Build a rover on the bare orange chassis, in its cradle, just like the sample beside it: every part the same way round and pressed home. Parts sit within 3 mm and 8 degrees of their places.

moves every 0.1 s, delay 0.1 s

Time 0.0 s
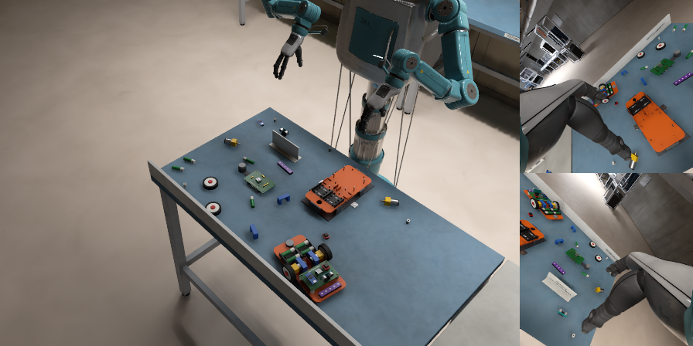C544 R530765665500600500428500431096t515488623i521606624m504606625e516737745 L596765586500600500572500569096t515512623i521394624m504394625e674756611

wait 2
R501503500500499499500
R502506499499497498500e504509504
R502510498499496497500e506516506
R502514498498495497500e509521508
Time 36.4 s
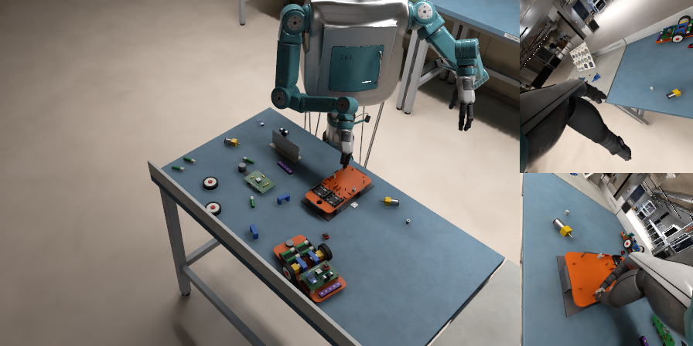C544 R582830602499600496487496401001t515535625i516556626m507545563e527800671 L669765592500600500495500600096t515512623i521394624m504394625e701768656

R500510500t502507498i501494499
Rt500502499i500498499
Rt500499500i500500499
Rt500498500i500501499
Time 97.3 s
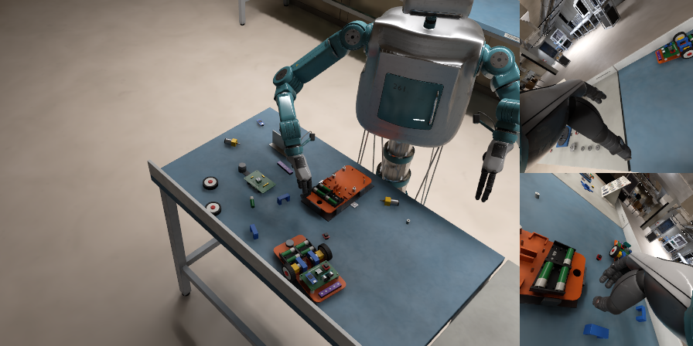C544 R539826564502600497524496403029t516525624i524569625m506569625e529775660 L665766512500600500539500592096t515512623i521394624m504394625e722768555

R488502502500519500500
R488502501500520501500
R488502501500520501500
R488502501500519500500
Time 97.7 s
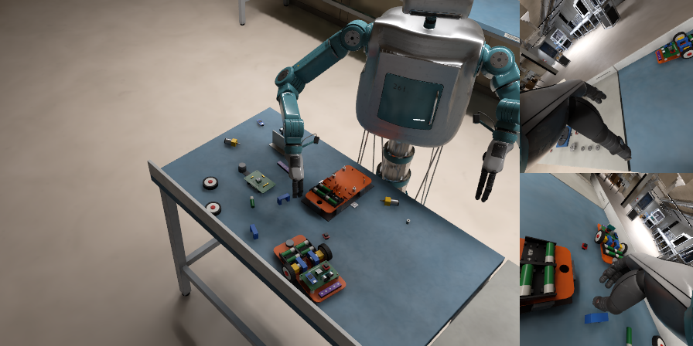C544 R534826565500600496495496400029t516525624i524569625m506569625e531778663 L665765512500600500539500592096t515512623i521394624m504394625e722768555

R487501502500519500500
R487502502500520500500
R487502501500520501500
R486502501500520501500
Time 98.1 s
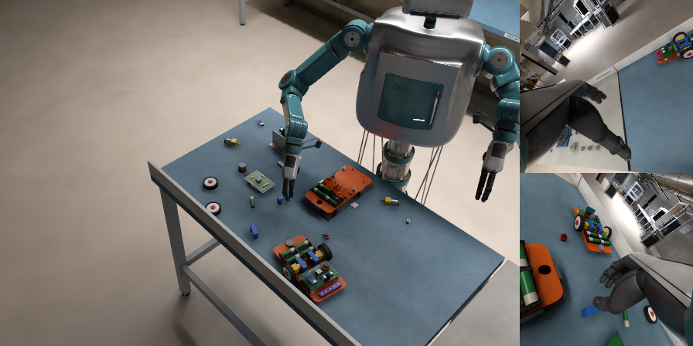C544 R528827566499600496466496406029t516525624i524569625m506569625e534782663 L665765512500600500539500592096t515512623i521394624m504394625e722768555

R486502502500519500500
R485502502500519500500
R485502502500519500500
R484502501500520501500
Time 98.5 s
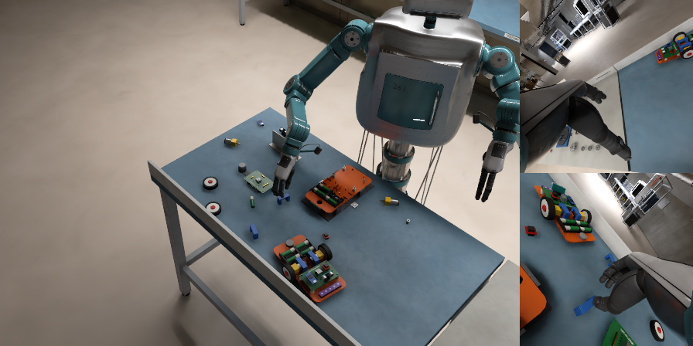C544 R522828566498600497441496419029t516525624i524569625m506569625e539786661 L665765512500600500539500592096t515512623i521394624m504394625e722768555

R483503502501520501500
R482503502501519500500
R481502502500519500500
R480502502500520501500
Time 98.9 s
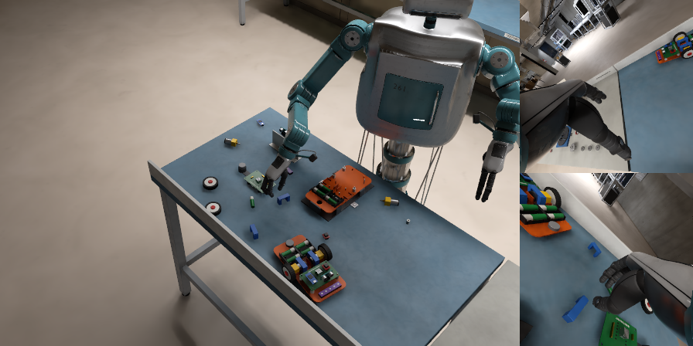C544 R514829567498600498420497440029t516525624i524569625m506569625e543789657 L665766512500600500539500592096t515512623i521394624m504394625e722768555

R479503502500520501500
R477503502500519500500
R475504503500519500500
R473506503500519500500
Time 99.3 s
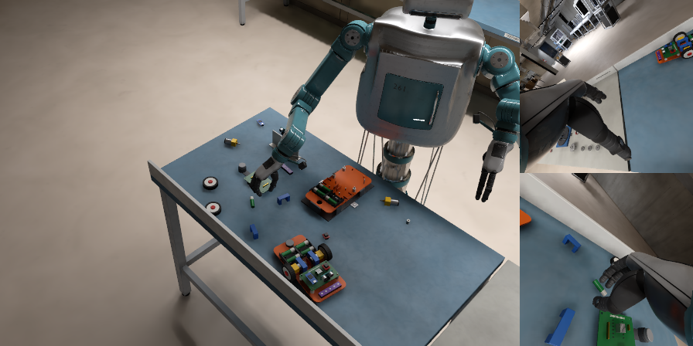C544 R504830568497600498406497466029t516525624i524569625m506569625e545789650 L665766512500600500539500592096t515512623i521394624m504394625e722768555

R473508503500518501500
R480509502501513501500
R488508501500508501500
R495504501500504500500
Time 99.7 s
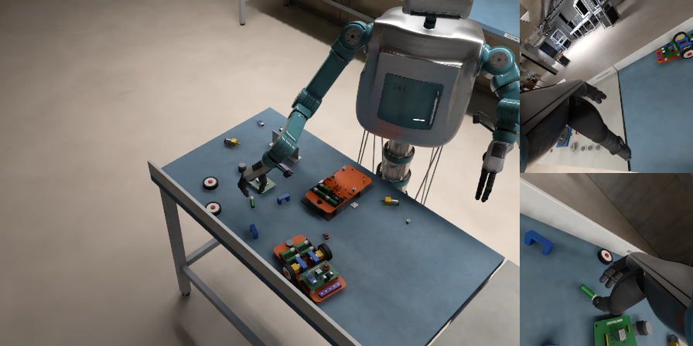C544 R495834569497600500401497488029t516525624i524569625m506569625e546788643 L665766512500600500539500592096t515512623i521394624m504394625e722768555

hold
R500500500
hold
R500501499
R500507497
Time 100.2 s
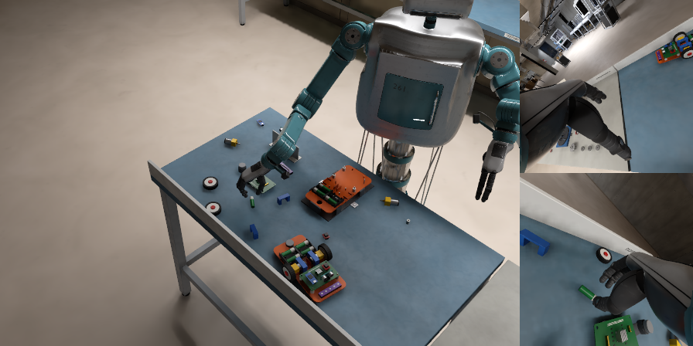C544 R494834570497600500401497490029t516525624i524569625m506569625e546788641 L665766512500600500539500592096t515512623i521394624m504394625e722768555

R500513495500499500500
R500517496
R501518497500499500500t500502500i500498500m500498500
R501514498i499499500
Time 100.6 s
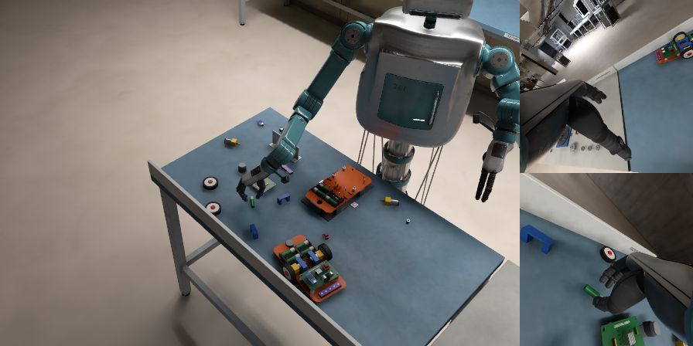C544 R494839568497600500401497489029t516525624i524569625m506569625e547788640 L665766512500600500539500592096t515512623i521394624m504394625e722768555

R500509500499499501500t500507499i499497500m500497499
Rt499500500i499500500m500499500
R500501501500500500500t500504499i500497499m500497499
R500500500t500498501i501499500m500500501
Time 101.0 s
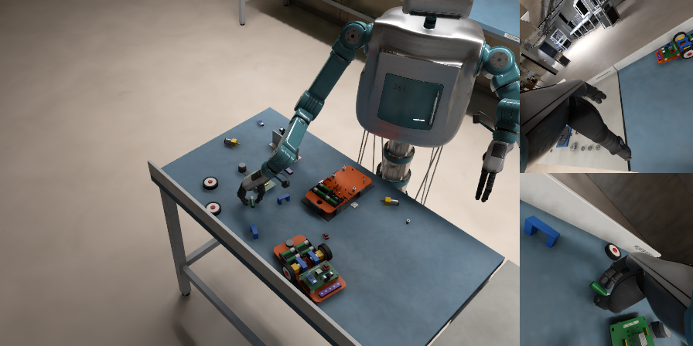C544 R494843568496600499401496488022t516529623i523567625m506566625e548788639 L665766512500600500539500592096t515512623i521394624m504394625e722768555

Rt500501500i500499500m500499500
Rt500498501i500500501m500499501
Rt500503500i500496500m500495500
hold
Rt500504500i500495500m500494500
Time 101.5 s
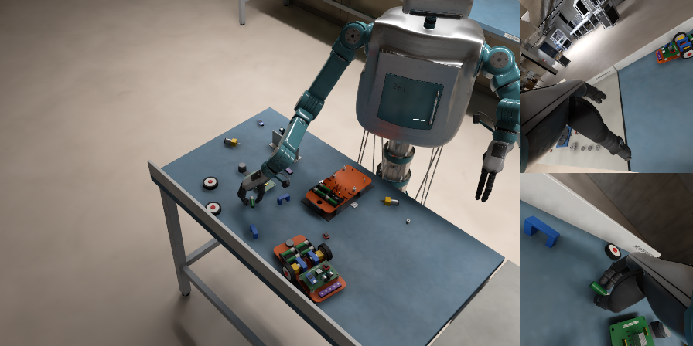C544 R494843568496600499401496488021t515529624i524565625m506564626e548788639 L665765512500600500539500592096t515512623i521394624m504394625e722768555

Rt500503500i500496500m500495500
Rt500503500i500496500m500495500
Rt500501500i500495500m500499499
Rt500498500i500495500
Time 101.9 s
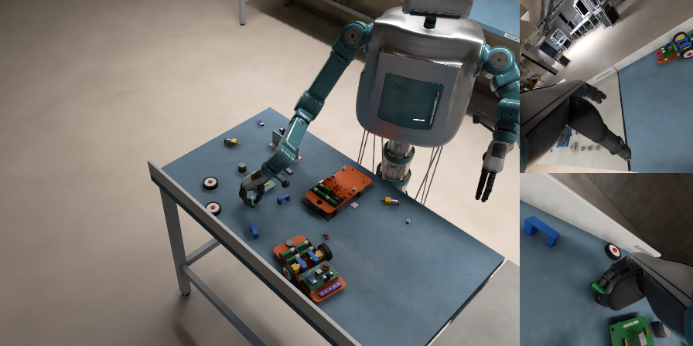C544 R494843568496600499401496488012t516532624i524560625m506558626e548788639 L665766512500600500539500592096t515512623i521394624m504394625e722768555

Rt500502500i500499500m500498499
Rt500508498i499498499m500495499
Rt501514496i499497498m500493498
R500498500t501514496i499496498
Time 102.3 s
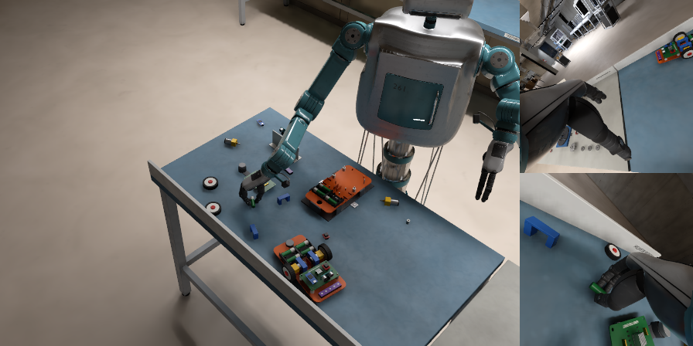C544 R494843568496600499401496488011t515532624i524558626m506557625e548788639 L665766512500600500539500592096t515512623i521394624m504394625e722768555

R500492500i499495498m499493497
R500485500i499494498
R500479500m499492497
R500479500
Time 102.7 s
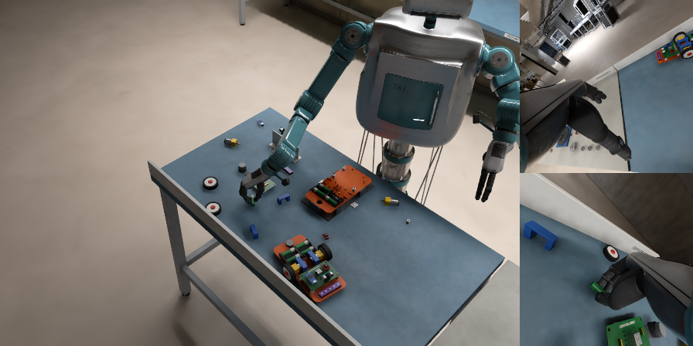C544 R494840568496600499401496488009t516534624i524558625m506557625e547788640 L665766512500600500539500592096t515512623i521394624m504394625e722768555

R500484500
R500491500
R500496500
hold
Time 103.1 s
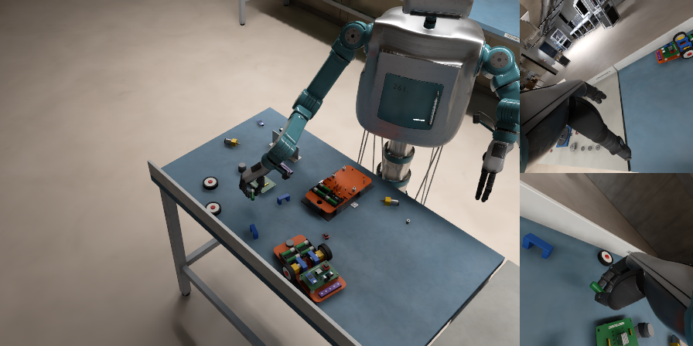C544 R494833568496600499401496488009t516533624i524558625m506556626e546788640 L665766512500600500539500592096t515512623i521394624m504394625e722768555

hold
hold
B496502500
B485507501
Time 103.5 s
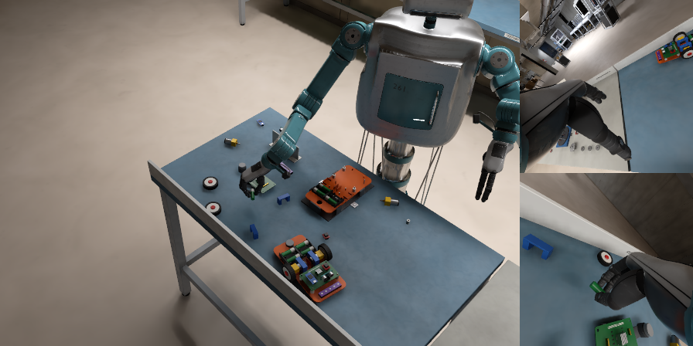C544 R494833568496600499401496488009t516533624i524558625m506556626e546788640 L665766512500600500539500592096t515512623i521394624m504394625e722768555

B471514502
B463519503
B463519502
B472514502
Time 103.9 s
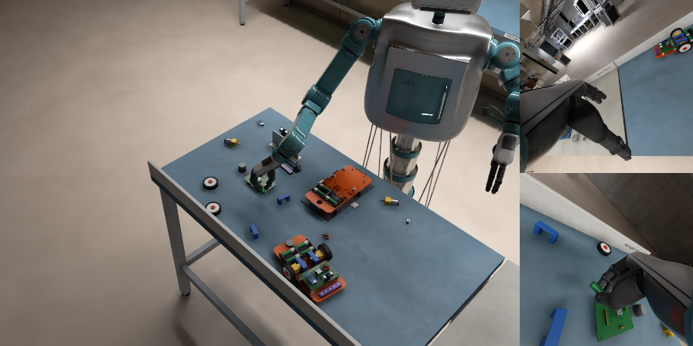C544 R506833577496600499401496488009t516533624i524558625m506556626e555787648 L677765522500600500539500592096t515512623i521394624m504394625e732768563

B486506501
hold
hold
hold
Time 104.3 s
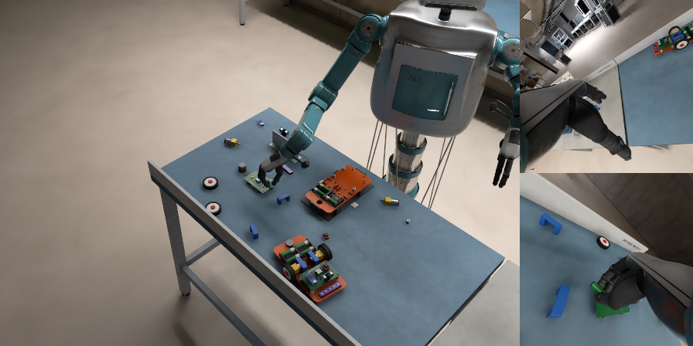C544 R510833580496600499401496487009t516533624i524558625m506556626e562788653 L681765526500600500538500592096t515512623i521394624m504394625e739768570

R501499500
hold
hold
hold
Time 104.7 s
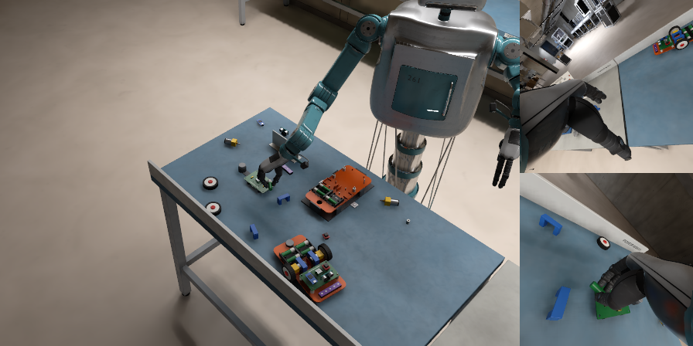C544 R510833580496600499401496487009t516533624i524558625m506556626e562787653 L681765525500600500538500592096t515512623i521394624m504394625e738768569

hold
R507498499500498500500
R514497497500496500500
R525496495500493500500
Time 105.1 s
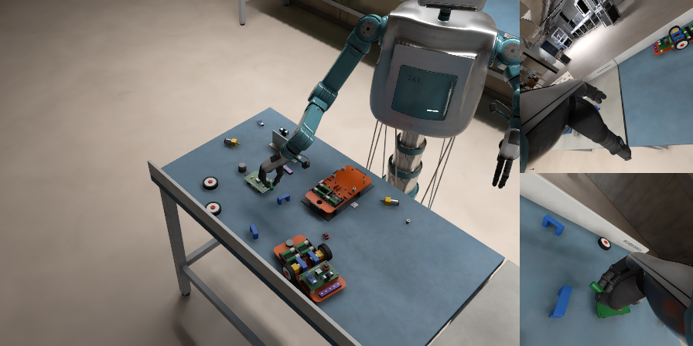C544 R512833579496600499401496485009t516533624i524558625m506556626e562788653 L681765525500600500538500592096t515512623i521394624m504394625e738768569

R534494492500490500500
R543492490500488500500
R548491489500487500500t500512496i499495499m500492496
R550491489501486500500
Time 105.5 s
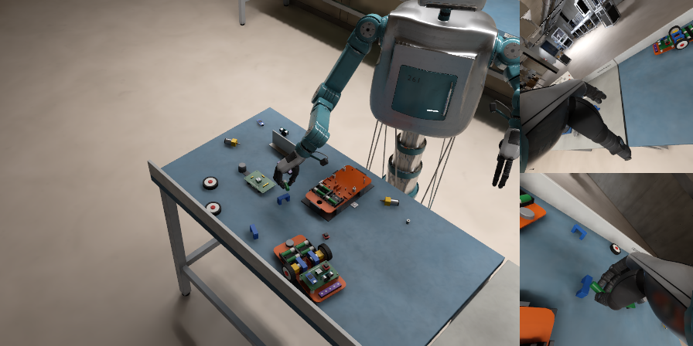C544 R528830576496600498405496471009t516533624i524558625m506556626e566791656 L681766525500600500538500592096t515512623i521394624m504394625e738768569

R551491489501485499500e509505501
R551491489500485499500e509504500
R550492488500486499500e511504497
R550495488500486500500e512504495
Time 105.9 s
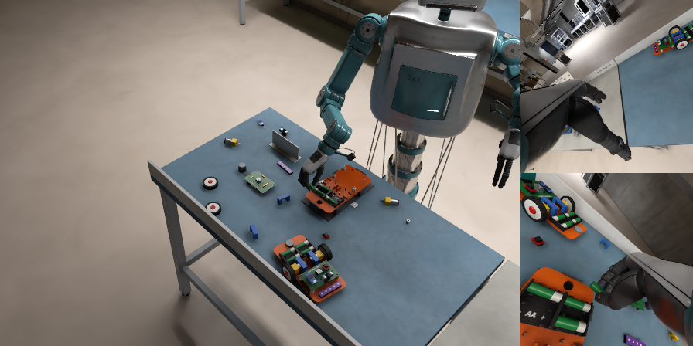C544 R549826571497600498413496451009t516533624i524558626m506556625e570794657 L681765525500600500538500592096t515512623i521394624m504394625e738768569

R547498489500487500500
R539504492500489499500
R529509494500491499500
R517511496500494500500
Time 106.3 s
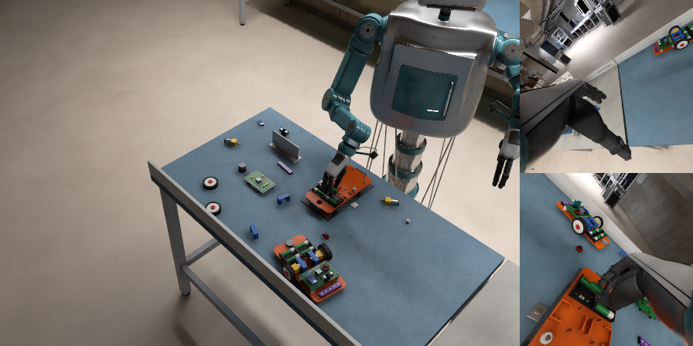C544 R568826567497600498423496436009t516533624i524558626m506556625e576795655 L681766525500600500538500592096t515512623i521394624m504394625e738768569

R507511498500497500500
R502507500
hold
hold
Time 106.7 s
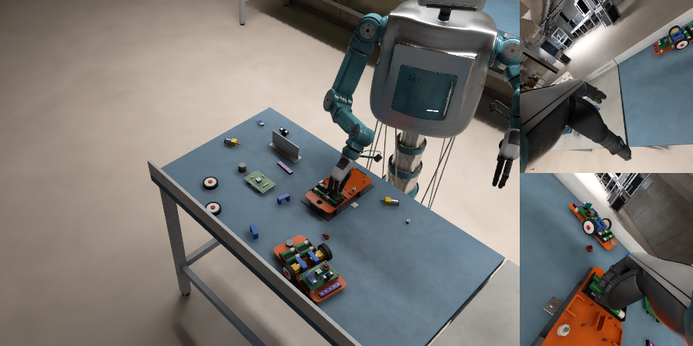C544 R571830566497600498426496433009t516533624i524558626m506556625e578796655 L681766525500600500538500592096t515512623i521394624m504394625e738768569

R499500500
R499500500501499500500
R499500499503499503500
R500500498505499505500
R500500498507498506500
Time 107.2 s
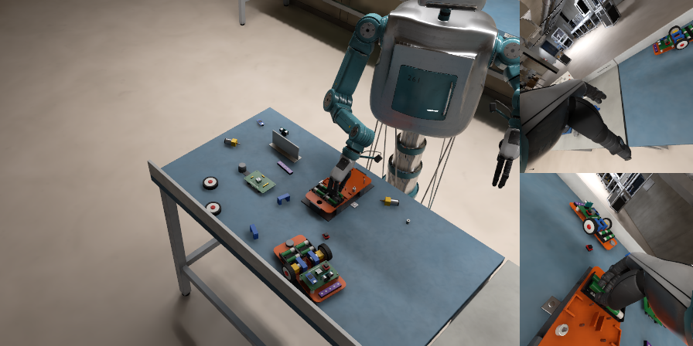C544 R571830566495600500427496432009t516533624i524558626m506556625e577796655 L681765525500600500538500592096t515512623i521394624m504394625e738768569

R500499498507498506500
R500499499504499504500
R500500500
R500504500501500501500
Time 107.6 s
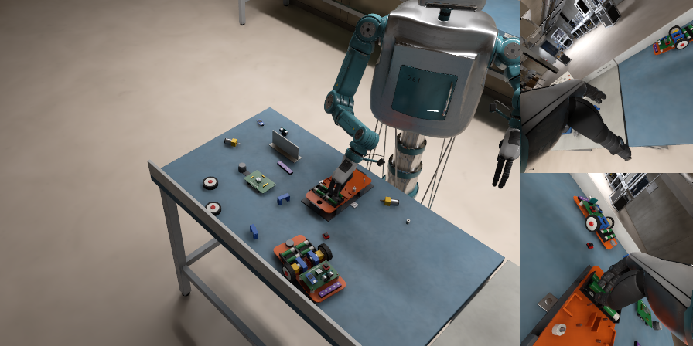C544 R570829566488599508428497430009t516533624i524558626m506556625e578795650 L681766525500600500538500592096t515512623i521394624m504394625e738768569

R501506499501500501500
R502505498501500501500
R502502497500500500500
R500502499496500496500
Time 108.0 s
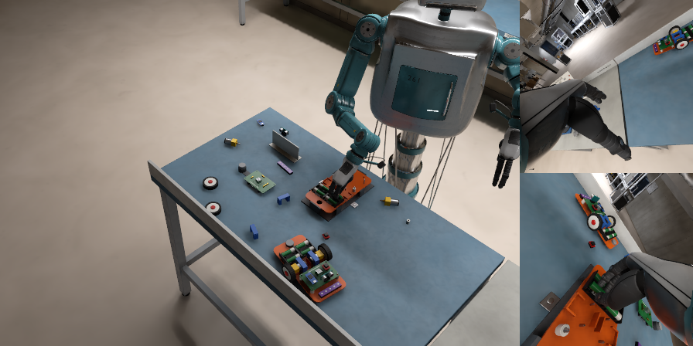C544 R571831565486599509429497430009t516533624i524558626m506556625e579795650 L681766525500600500538500592096t515512623i521394624m504394625e738768569

R498503502492500492500
R498505503492500492500
R498505503494500495500
R499503501497500497500
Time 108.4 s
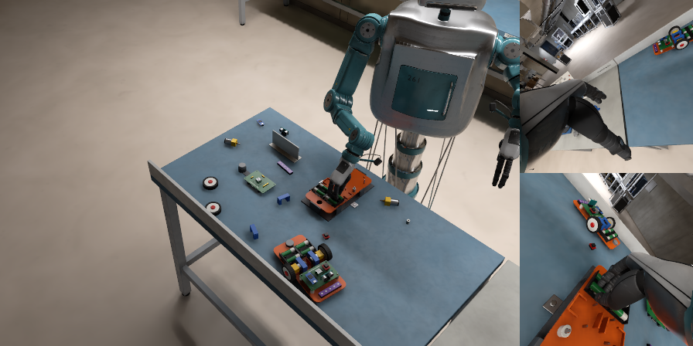C544 R571833566496600500428497430009t515533624i523557626m506556625e578796654 L681765526500600500538500592096t515512623i521394624m504394625e738768569

R499502501499500499500
hold
hold
R500503500
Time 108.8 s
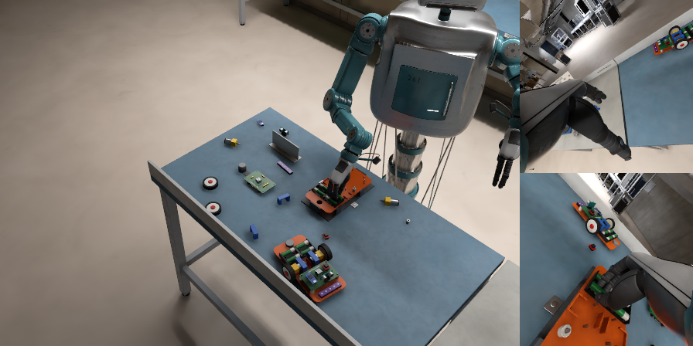C544 R571833566497600497428496430009t515533624i523557626m506556625e577796656 L681766525500600500538500592096t515512623i521394624m504394625e738768569

Rt500510498i500497499m500494497
R499503501t500503499i500499499m500498499
Rt500499500i500501500m500501500
Ri500502500m500502500
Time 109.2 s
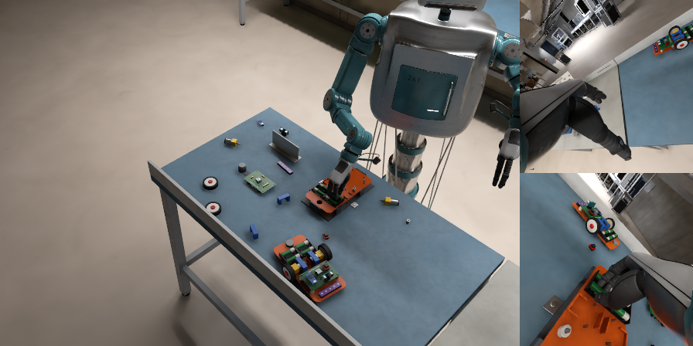C544 R571833566497600497428496430010t516532624i524557625m507556625e577796656 L681766525500600500538500592096t515512623i521394624m504394625e738768569

Rt500499500i500502500m500502500
Rt500498500i500503500m500502500
Rt500497500m500503500
Rt500496500
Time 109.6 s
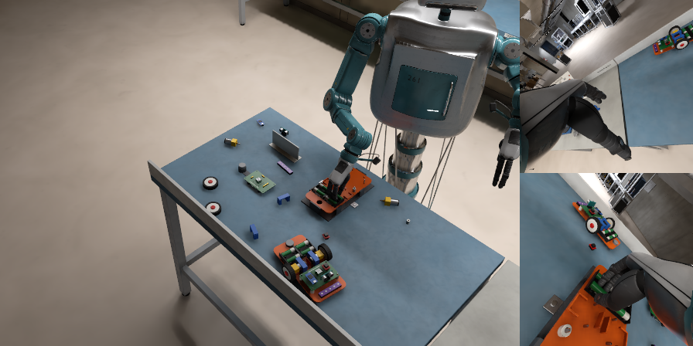C544 R570833566497600497428496430013t516531624i524560625m507559625e577796656 L681766525500600500538500592096t515512623i521394624m504394625e738768569

R500500500t499496500
R500495500t499495500
R500490500
R500491500i500501500
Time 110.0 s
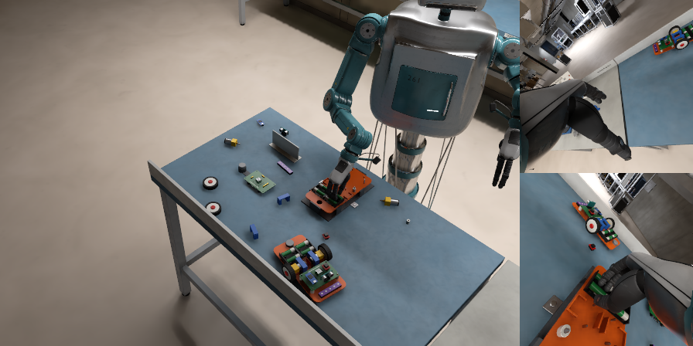C544 R570832566497600498428496431018t515528624i524561625m507561625e577796656 L681766525500600500538500592096t515512623i521394624m504394625e738768569

Rt500502500i500502500m500503500
Rt500504500
Rt500502500i500497500m500497500
Rt500504500i500495500
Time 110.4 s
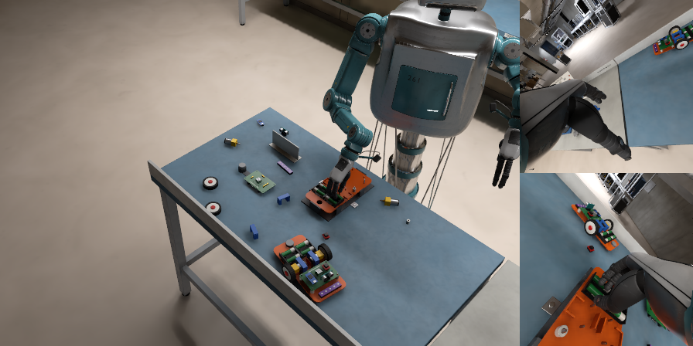C544 R570830566497600498428496430019t515529624i524563625m507563625e577796656 L681766525500600500538500592096t515512623i521394624m504394625e738768569

Rt500504500i500495500m500495500
Ri500495500m500496500
Rt500503501i500497500
Rt500503501
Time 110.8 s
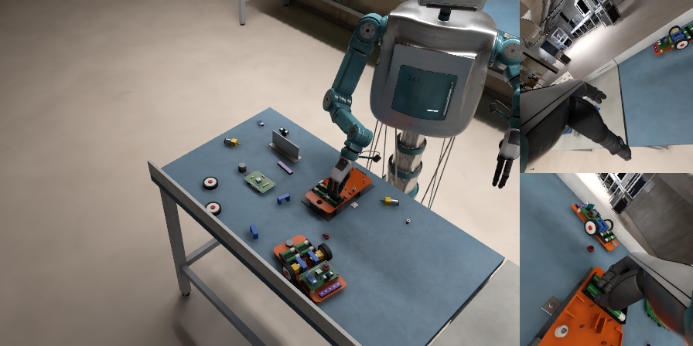C544 R570830566497600498428496430010t515533624i524557626m507557625e577796656 L681766525500600500538500592096t515512623i521394624m504394625e738768569

Rt500504500
Rt500502499i500499499m500499499
Rt500506498i499497499m500497499
R501505501t500502500i500501500m499500500
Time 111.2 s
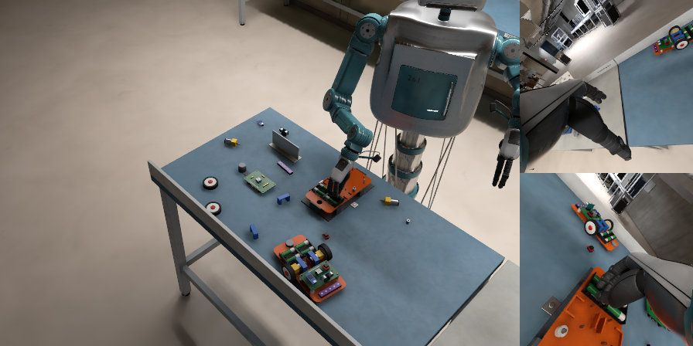C544 R570830566497600498428496430004t516536624i524555625m507556625e577796656 L681766525500600500538500592096t515512623i521394624m504394625e738768569

R501510502i500501501m500501501
R501510501e498500502
R500509501t500501500i500499500m500499500
Rt500504498i499496498m500497498
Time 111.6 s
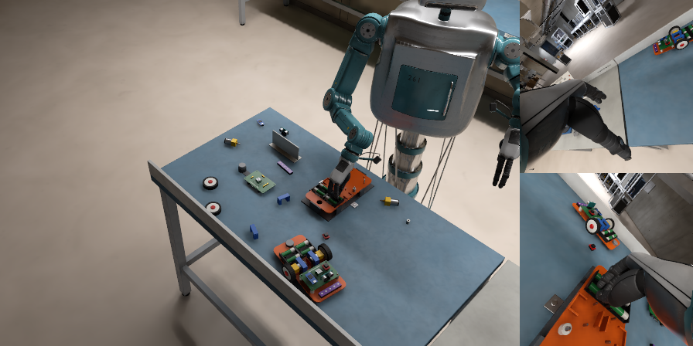C544 R571833566497600497428496430003t515538624i524556626m506556625e577796656 L682765526500600500538500592096t515512623i521394624m504394625e738768569

R500506501
Ri500497499m500497499
hold
R500504501
R500499501i499498499
R500493501
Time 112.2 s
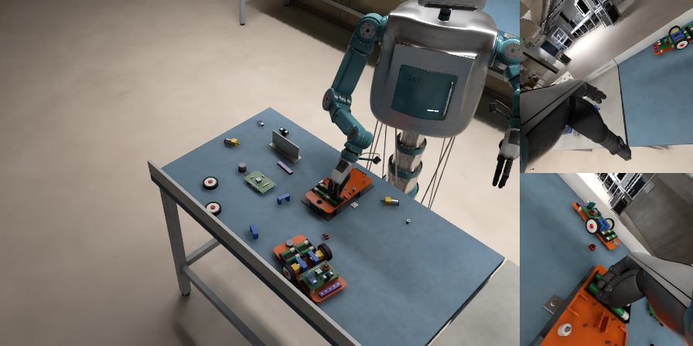C544 R571833566497600497428496431002t515538623i524555625m507555625e577796656 L681766526500600500538500592096t515512623i521394624m504394625e738768569

R499487501
R496484503t500502500m500499499
R487484511500499500500t500496501i501505501m500505500
R477485520500498500500t500486502i501514501m500514501
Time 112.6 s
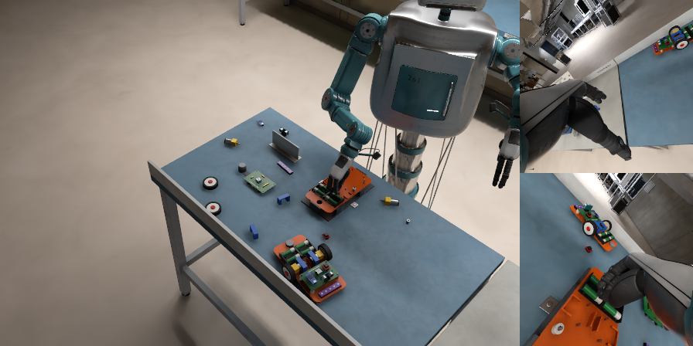C544 R570827567497600498428496430000t516541623i523553624m506553624e576796656 L682765525500600500538500592096t515512623i521394624m504394625e738768569

R467490528500498500500t500479502i501519501m500520502
R461495532500498500500t500482501i500516500m500516501
R459499534500497500500i500509500
R459501535500496500500e472484541
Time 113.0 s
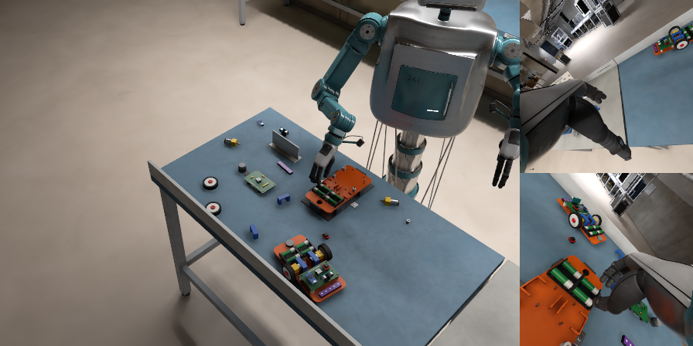C544 R555824579497600497431496428035t515522625i524572625m506572625e567794668 L681765525500600500538500592096t515512623i521394624m504394625e738768569

R460502535501496500500e473480541
R459503534501496499500m500501500
R459503534500496499500
R459504535500496500500
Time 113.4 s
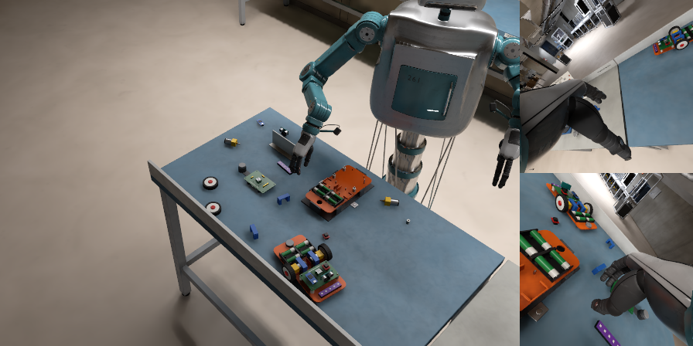C544 R538825594498600498435497424039t515520624i524574625m506574625e556786685 L681765525500600500538500592096t515512623i521394624m504394625e738768569

R459504535500495500500
R459503535500494500500
R459503534500494500500
R460503534500494500500
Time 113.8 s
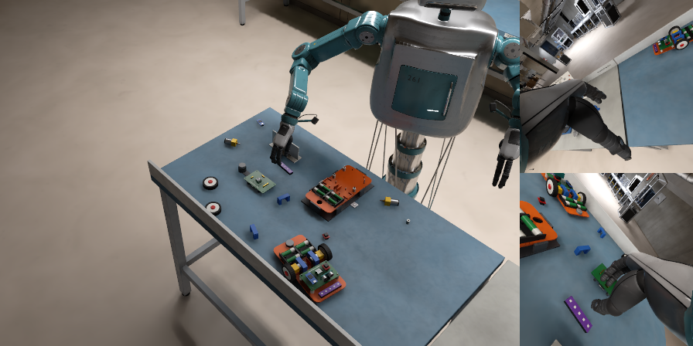C544 R520826609498600497442497419040t515519624i524574625m506574625e549773701 L681766525500600500538500592096t515512623i521394624m504394625e738768569

R460503535500494500500
R459503535500493500500
R459503534500493500500
R459503534501493500500
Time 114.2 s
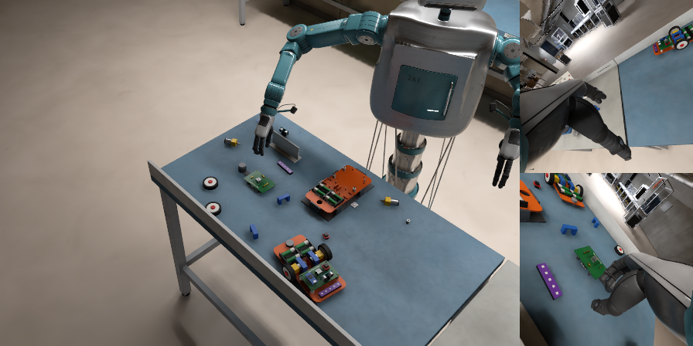C544 R503827624499600497451497413040t515519624i524574625m506574625e543758709 L681765525500600500538500592096t515512623i521394624m504394625e738768569

R459503534501492500500e493483499
R458502534500492501500
R460503534500492500500
R463504532500491500500
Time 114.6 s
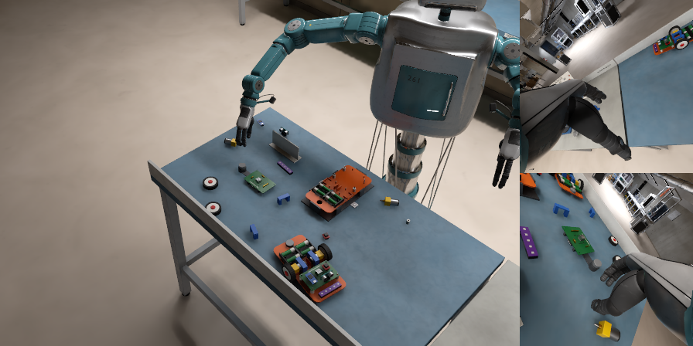C544 R485829639499600497460497408040t515519624i524574625m506574625e540751709 L681766525500600500538500592096t515512623i521394624m504394625e738768569

R469506527500492500500
R475507522501494500500
R483508515501495501500
R491508508501497501500
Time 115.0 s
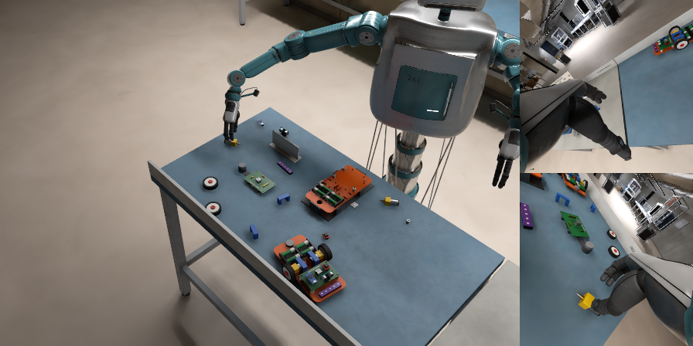C544 R473831650500600497470497405040t515519624i524574625m506574625e539760701 L681766525500600500538500592096t515512623i521394624m504394625e738768569

R496505503
R499502501
R500501501
R500500500500500500500
